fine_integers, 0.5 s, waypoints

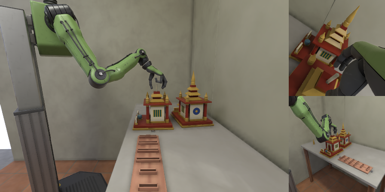R 534 -335 250, 1 1 -100, 77 -64 0, 54, tips 15 12 124, 24 81 126, 7 81 125, -10 40 64. Base. Camera -22 -954 354, 58 79 -19, 80 -59 -3
53443,-33539,25006,-28383,-13327,-247,5379,1538,1233,12437,2352,8092,12560,655,8133,12498,-973,3966,6359,0,0,0

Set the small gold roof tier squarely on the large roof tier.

53432,-33746,25172,-28378,-13311,-118,5429,1545,1224,12438,2349,8101,12557,651,8142,12494,-974,3999,6525,188,0,35
